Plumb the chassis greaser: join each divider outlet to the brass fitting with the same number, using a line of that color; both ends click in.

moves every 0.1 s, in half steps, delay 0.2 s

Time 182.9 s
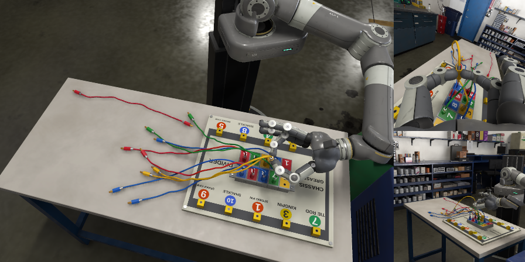C557 R557687345402520496491475596004t500485658i530595676m500512661r470595676e640664445

R539562492e495502488
R522566498500500498500e497498488
R510566499e495504490
R504560500e493508489
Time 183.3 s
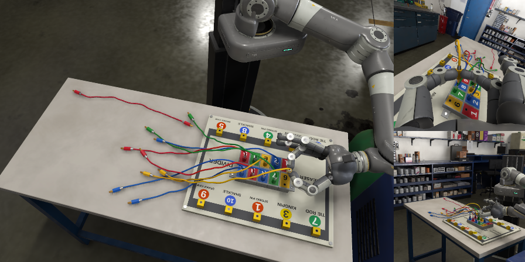C557 R565700344402520496491475596004t500485658i530595676m500512661r470595676e639665443

R500552502e493510491
R500542502e495504490
R500526500e497500492
R500514498e500498496
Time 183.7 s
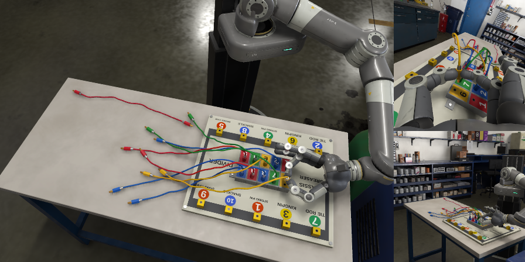C557 R566711344402521496491475596004t500485658i530595676m500512661r470595676e637667441

R498508500e500502498
hold
hold
hold
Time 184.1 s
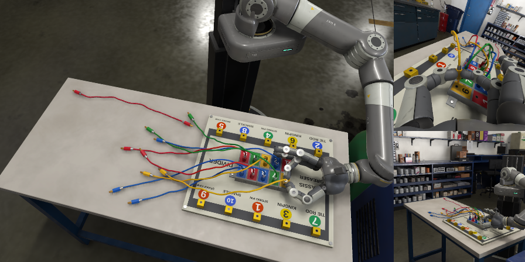C557 R566712344402521496491475596004t500485658i530595676m500512661r470595676e637668440

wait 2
R502506500
R506512499e499492492
R506514499
R504512500
R500512502
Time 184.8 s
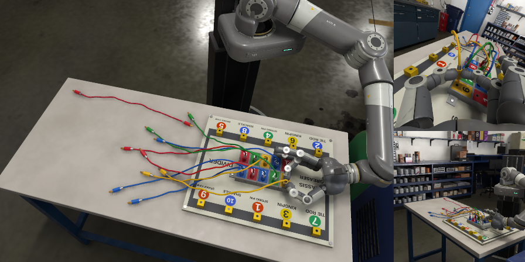C557 R566714343402521496491475596004t500485658i530595676m500512661r470595676e637667439

R500510502
R502506504
R505504506e502490502
R507504509e504488502
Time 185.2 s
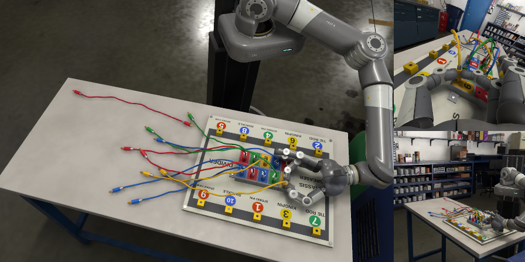C557 R567716344402521496491475596004t500484658i530595676m500512661r470595676e637668439

R509506511
R509506511
R507508509
R505508508
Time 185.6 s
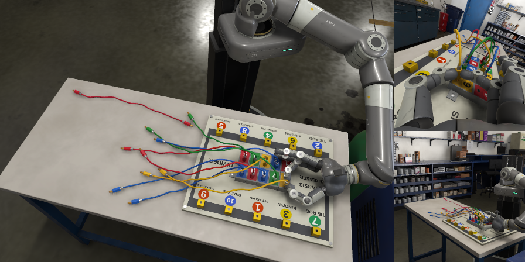C557 R568717345402520496491476597004t500483660i530595676m500511660r470595676e637667440

hold
hold
Rt500518487i500499500m500475482
hold
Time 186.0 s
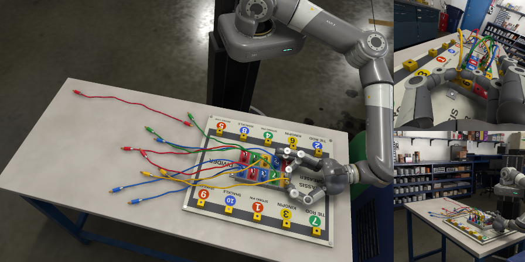C557 R568717345402520496491476597004t500483660i530595676m500511660r470595676e637667440

hold
hold
R502504504t500510494m500487492
R502502502t500501500m500499500
Rt500498500m500501500
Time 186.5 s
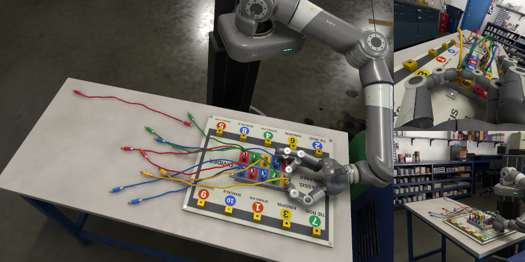C557 R568717345402520496491476597004t500483660i530594676m500511661r470595676e637667440

Rt500497500m500503500
R498500502t500496499m500504499
R498496502t500495499i500509496m500506499r500508496
R498494502t500498499i500519489r500519490
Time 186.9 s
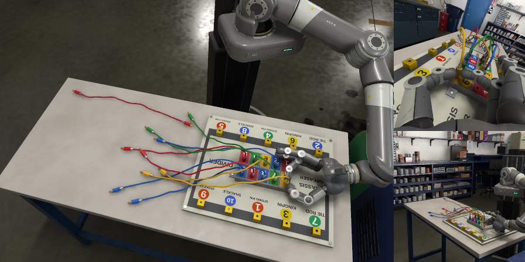C557 R568717345402521496491475596011t500480660i530594676m500514661r470595676e637667440

R498490502t500500499i500520489m500503500r500520488
R496484500t500502499i500519488r500516489
R494482501t500507499i500515489m500496500r500513489
R494484501m500495500
